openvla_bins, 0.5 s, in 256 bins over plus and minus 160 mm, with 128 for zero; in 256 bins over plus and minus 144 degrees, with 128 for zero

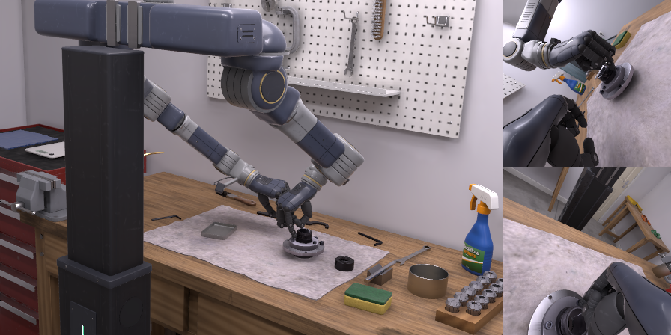R 109 178 1738, -4 96 26, -89 8 -44, 0, tips 21 44 80, 18 43 122, 6 43 74, -10 40 66, -22 39 60. L 95 143 1890, 48 85 22, -69 21 70, 8, tips 17 -31 106, 18 -64 107, 7 -44 74, -10 -40 66, -21 -39 59. Base. Camera 677, 4 -97 -26

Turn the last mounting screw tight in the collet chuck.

129 129 125 125 182 142 0 128 128 128 128 129 129 128 128 128 128 128 128 128 128 128 129 128 128 128 128 128 22 128 128 128 128 128 128 128 128 128 128 128 128 128 128 128 128 128 128
